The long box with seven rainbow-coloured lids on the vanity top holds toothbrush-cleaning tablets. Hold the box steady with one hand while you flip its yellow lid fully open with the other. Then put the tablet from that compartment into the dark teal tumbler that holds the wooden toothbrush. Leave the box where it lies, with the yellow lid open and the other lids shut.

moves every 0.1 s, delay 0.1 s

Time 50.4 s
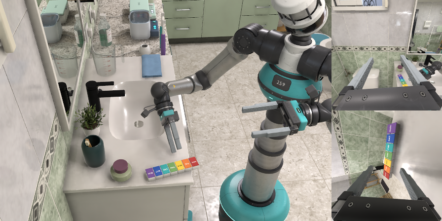C541 R511736461527557423481582554080e541722551 L557660417401507488487490599080e656709422

L475530507501498491500
L472539511501498489492
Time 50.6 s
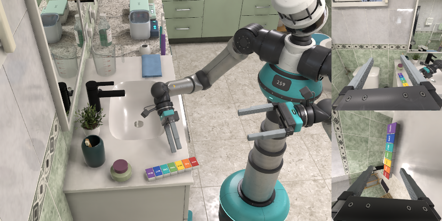C541 R510736461527557423481582554080e541722552 L553664417402512487486490598080e653710423

L473542518501498489500
L477543524501497488497
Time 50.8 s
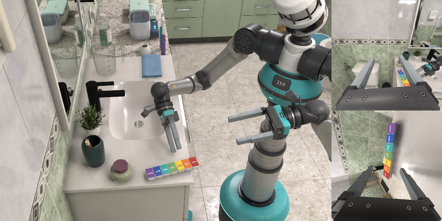C541 R510736461527557423481582554080e541722552 L547672419403520486484490598072e648711424

L482543528501497488500
L486542531501497488497
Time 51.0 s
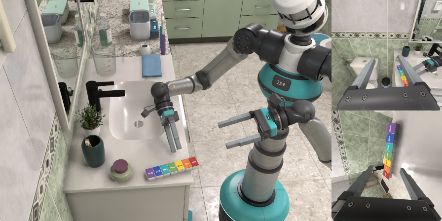C541 R510737461527557423481582554080e541722552 L542681424405528484481491598069e643714427

L490543533501497488500
L492542534501498488496
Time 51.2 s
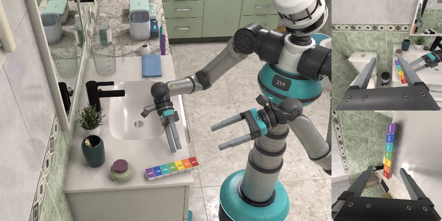C541 R510736461527557423481582554080e541722552 L538693433410539482477493597066e637718433

L493539532501498489500e487501505
L493536529501498489500e490476475
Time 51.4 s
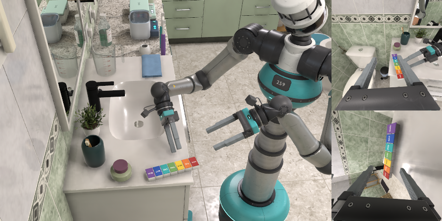C541 R510737461527557423481582554080e541722552 L537700438413545481476494597062e635720435

L492538525501498489500e485459462
L490543524502497487500e475463474
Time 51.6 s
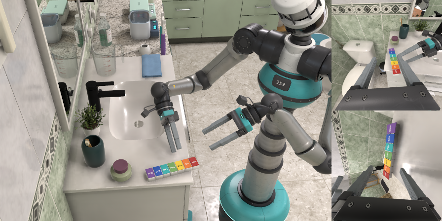C541 R510736461527557423481582554080e541722552 L535708445417552480474495596062e633716431

R500500500 L489547523502497487500e472478492
L491549519501498488500e477489501
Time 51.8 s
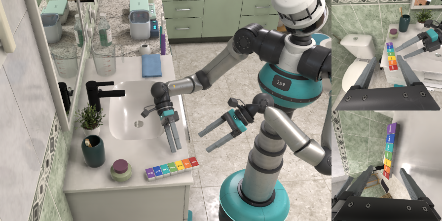C541 R510736461527557423481582554080e541722552 L533717450423559478471497596062e627707425

L495544511501499491500e485495503
L498533505501500494500e494498501
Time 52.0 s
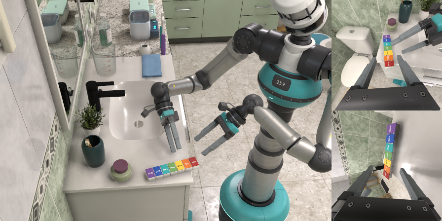C541 R510736461527557423481582554080e541722552 L530728454429566477468499595062e622705425

L500521501501500496500e498498500
L501509500e500498499
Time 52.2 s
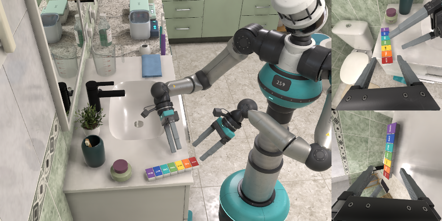C541 R510736461527557423481582554080e541722552 L530735456432570477468500595062e620705426

hold
hold
